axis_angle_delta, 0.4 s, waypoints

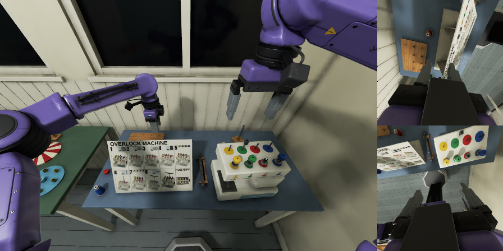R 389 -169 1267, 0 0 -100, 0 -100 0, 94. L 572 138 1051, 1 0 -100, -100 1 -1, 42. Base. Camera 133 -2 1467, 73 -2 -68, -3 -100 0

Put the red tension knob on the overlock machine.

right position: 0.0 0.0 0.0; rotation: -0.63 -0.75 -0.19 0.1
left position: -2.3 16.4 -0.7; rotation: 0.01 0.02 1.00 23.2
base: 0.0 0.0 0.0
